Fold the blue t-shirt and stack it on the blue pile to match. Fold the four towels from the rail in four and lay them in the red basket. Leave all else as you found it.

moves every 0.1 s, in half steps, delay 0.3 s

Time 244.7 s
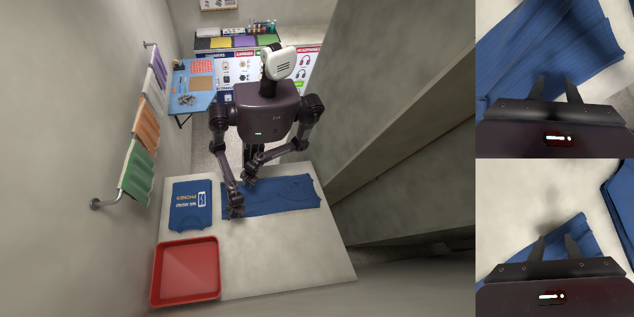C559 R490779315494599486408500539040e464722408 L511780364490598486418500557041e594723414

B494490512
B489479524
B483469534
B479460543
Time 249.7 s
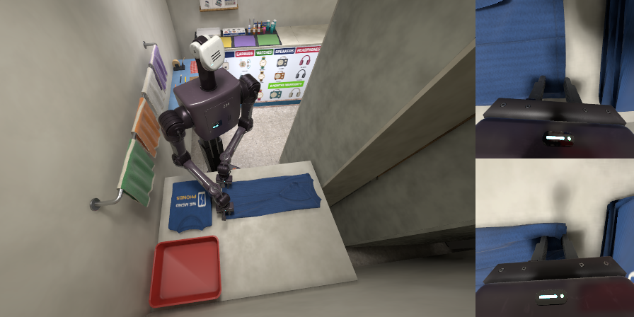C559 R475801321502599485401500489029e410723388 L471800370497598482400499510037e509723458

R499502503499500503494
R498504504499500503495 L503508505499500498490
R498504501500500500500 L503508505500500500490
L503506505502500499493
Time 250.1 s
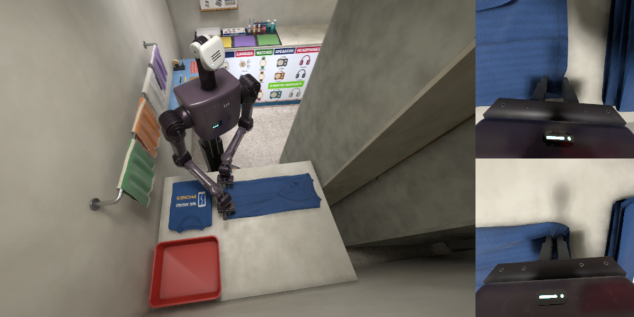C559 R477801322503599484401501489009e411723388 L473800370498598483400499510022e510723458

L503508505502500499494
R498502501501500502490
hold
hold
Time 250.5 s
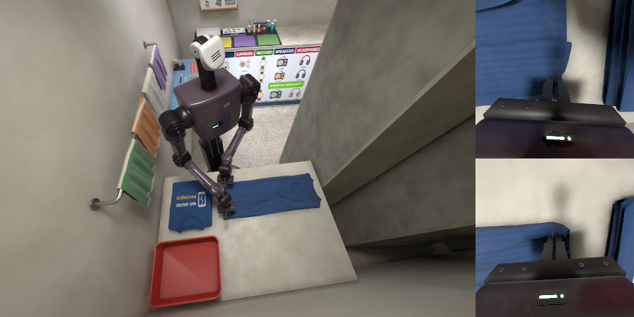C559 R477801322502599484401500488004e410723388 L473800370498598482400499510007e510723458

hold
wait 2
R494494501500500500521
R489486501500500500540
R487486501498500501540
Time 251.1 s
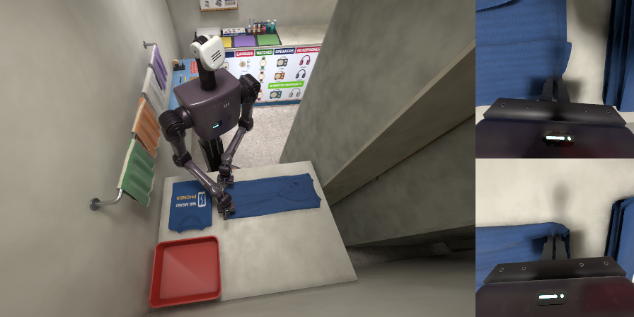C559 R477801322502599485401500488003e411723388 L473800370497598482400499510007e510723458

R484490500498500501540
R484492500500500500539
R486492499
hold
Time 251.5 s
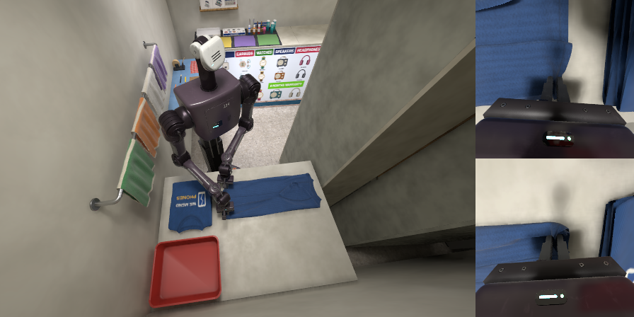C559 R475799321502599484401500488009e409723389 L473800370497598482400499510007e510723458

hold
hold
hold
hold
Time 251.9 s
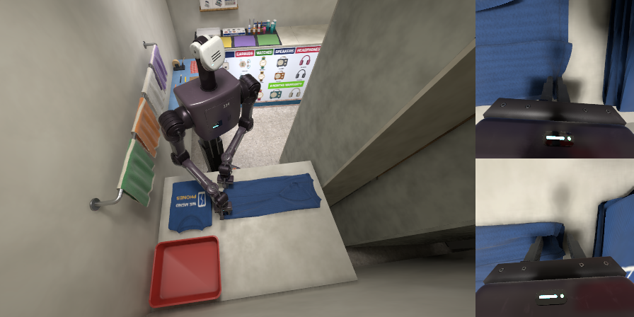C559 R472798321502599484401500488048e408722390 L473800370497598482400499510007e510723458

R510504501506500494500
R517512502511500491500
R514514504508500493500
R505510502
R501510502
R501510502
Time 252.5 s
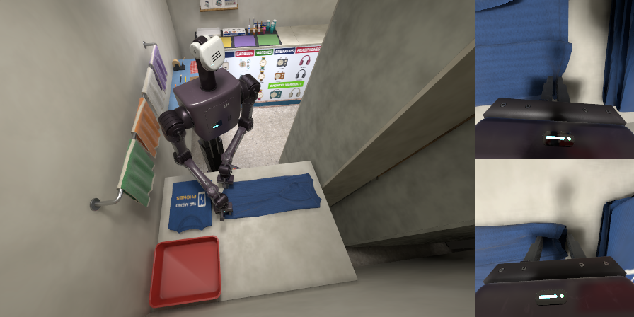C559 R474799321505599489401504488048e412723392 L473800370498598482400499510007e510723458

hold
R501506502
hold
hold
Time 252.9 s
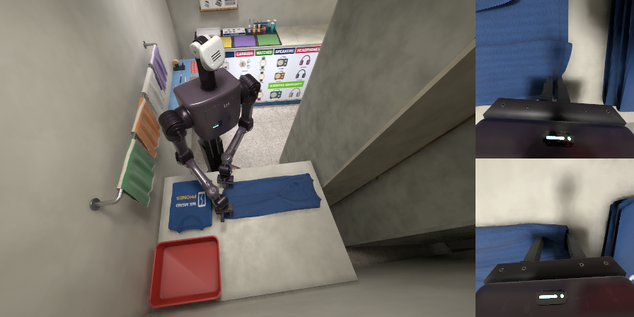C559 R475801321506599490401505488048e414723392 L473800370498598482400499510007e510723458

R504506502502500499492
R506506503502500499490
R509506504500500500490
R509506504
R509506504
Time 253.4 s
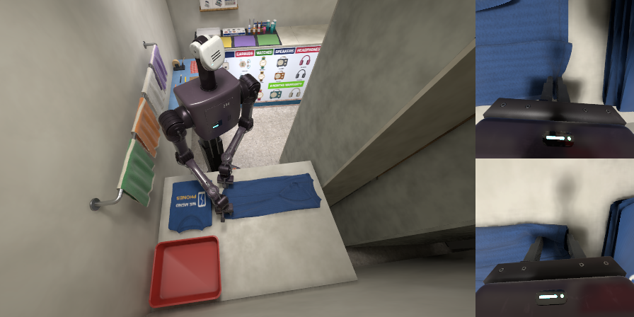C559 R475801321506599490401505489048e414723392 L473800370498598482400499510007e510723458

R509506504501500497490
R510506506499500498490
R510506506500500500490
R512506505502500499490
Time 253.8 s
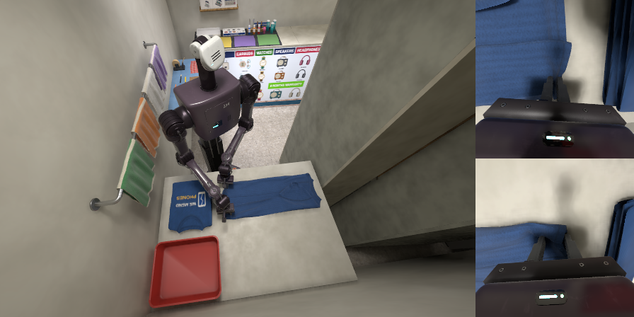C559 R477801321506599490401505488039e415723391 L473800370497598482400499510007e510723458

R512506505502500499490
R510506506500500500490
R505506504500500500490
R500506504500500500490
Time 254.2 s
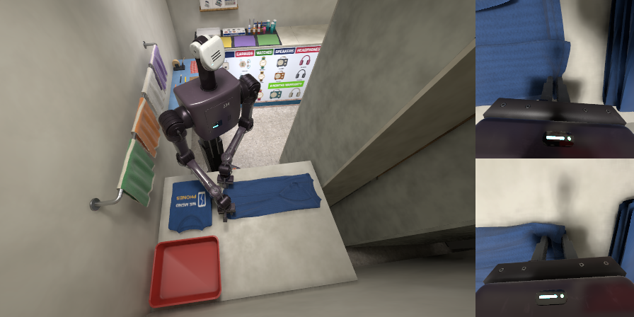C559 R479801321506599490401505489029e416723390 L473800370497598482400499510007e510723458

R498506504500500500490
R498506504500498500490
R498506504500500500490
hold
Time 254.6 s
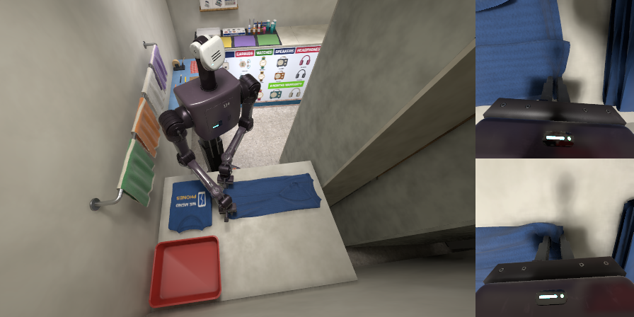C559 R480801321506599490401505489020e416723390 L473800370497598482400499510007e510723458

R498506504501500502494
R498506504501500502494
R498506504500500500494
hold
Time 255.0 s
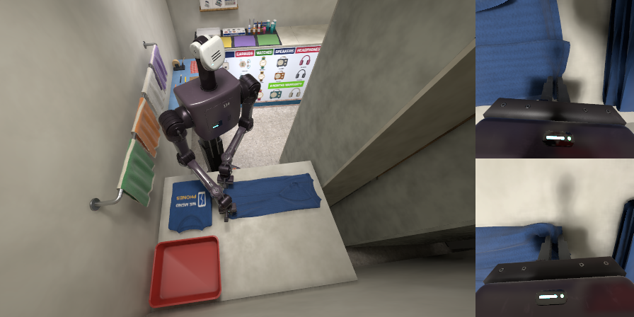C559 R481801321507599490401506489012e416723390 L473800370497598482400499510007e510723458

hold
hold
hold
hold
